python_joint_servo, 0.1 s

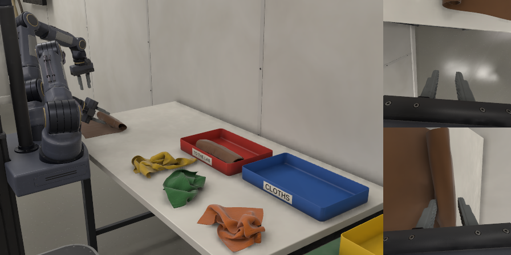R joints -79 79 -13 82 -75 49 42, 400 262 844, 85 0 -53, 53 0 85, 39. L joints 58 22 28 85 -28 61 -113, 413 526 942, 10 1 -100, -100 0 -10, 30. Torso joints 482. Base. Camera -380 -1702 1504, 51 79 -33, 84 -55 -2
right.servo_j([-1.382, 1.382, -0.230, 1.435, -1.305, 0.862, 0.731])
right.gripper.move(0.039)
left.servo_j([1.017, 0.385, 0.491, 1.487, -0.484, 1.067, -1.980])
left.gripper.move(0.030)
torso.move(0.482)
base.move(0.000, 0.000, 0.000)

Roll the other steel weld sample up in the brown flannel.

right.servo_j([-1.276, 1.282, -0.134, 1.423, -1.197, 0.847, 0.522])
right.gripper.move(0.068)
